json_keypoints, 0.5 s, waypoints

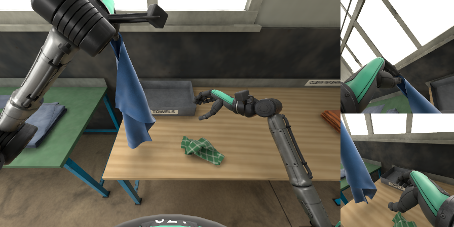R 463 -113 350, 8 66 -74, 95 16 25, 62, tips 15 9 124, 21 85 125, 4 85 126, -13 86 122, -28 88 109. L 482 149 606, 68 17 -71, -68 -19 -71, 0, tips 15 -42 125, 21 -54 127, 4 -52 127, -13 -47 122, -28 -49 109. Base. Head 0 45. Camera 82 0 703, 71 0 -71, 0 -100 0
{"right": {"points": [452.7, -192.1, 439.3, 423.7, -119.3, 339.7, 501.5, -105.9, 360.3], "thumb": [15.3, 8.5, 124.5], "index": [20.6, 85.0, 125.4], "middle": [4.0, 85.2, 125.5], "ring": [-12.6, 85.6, 121.6], "little": [-27.5, 88.4, 109.1]}, "left": {"points": [399.7, 128.2, 690.9, 474.8, 147.2, 598.7, 488.5, 151.0, 612.8], "thumb": [15.4, -41.6, 125.3], "index": [21.2, -54.1, 126.6], "middle": [3.7, -52.0, 127.0], "ring": [-12.5, -47.5, 122.0], "little": [-28.0, -49.4, 109.3]}, "base": [0.0, 0.0, 0.000], "head": [0.001, 0.781]}

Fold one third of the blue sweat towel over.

{"right": {"points": [452.2, -192.5, 438.3, 423.3, -119.5, 338.7, 501.2, -106.1, 359.5], "thumb": [14.3, 7.0, 123.2], "index": [21.1, 85.4, 125.6], "middle": [4.2, 85.0, 125.6], "ring": [-12.5, 85.1, 122.1], "little": [-28.0, 88.1, 109.3]}, "left": {"points": [399.1, 127.6, 691.3, 474.1, 146.5, 599.0, 488.0, 150.4, 613.3], "thumb": [20.0, -82.0, 103.0], "index": [19.2, -30.9, 115.2], "middle": [5.2, -38.5, 119.7], "ring": [-12.5, -47.4, 122.0], "little": [-27.9, -50.2, 109.3]}, "base": [0.0, 0.3, 0.000]}
